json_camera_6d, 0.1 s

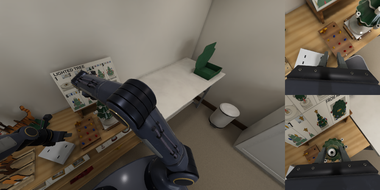R -273 12 639, -7 32 94, 99 -11 11, 43. L -447 234 583, 3 32 95, 100 4 -4, 29. Base. Camera 740, 0 -70 -71
{"right": {"position": [-0.273, 0.012, 0.639], "rotation": [-0.135, -0.940, 0.312, 0.988, -0.105, 0.110], "gripper": 0.043}, "left": {"position": [-0.447, 0.234, 0.583], "rotation": [0.053, -0.947, 0.317, 0.998, 0.041, -0.043], "gripper": 0.029}, "base": [0.000, 0.000, 0.000]}

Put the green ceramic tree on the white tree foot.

{"right": {"position": [-0.274, 0.031, 0.655], "rotation": [-0.120, -0.943, 0.310, 0.991, -0.095, 0.095], "gripper": 0.033}, "left": {"position": [-0.447, 0.234, 0.583], "rotation": [0.053, -0.947, 0.318, 0.998, 0.042, -0.042], "gripper": 0.029}, "base": [0.000, 0.000, 0.000]}
